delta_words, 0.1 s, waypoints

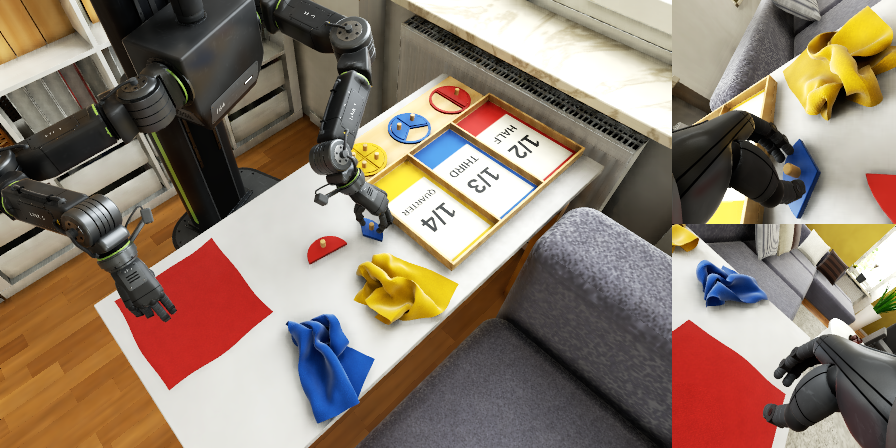R -360 794 396, 0 100 0, 62 0 -78, 28, tips 12 19 104, 20 59 106, 5 59 106, -8 34 55, -18 32 50. L 39 900 640, 0 100 0, -93 0 37, 28, tips 13 -19 104, 20 -60 105, 5 -60 105, -8 -34 55, -18 -33 50. Base. Camera 926, -4 81 58, 100 5 0

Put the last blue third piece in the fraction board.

R right 0 open 1t500500500i500499500m500500500r500500500l500500500 L down 3 tipaway 0 close 1t500500500i501501500m500500500r500500500l500500499 B500501501
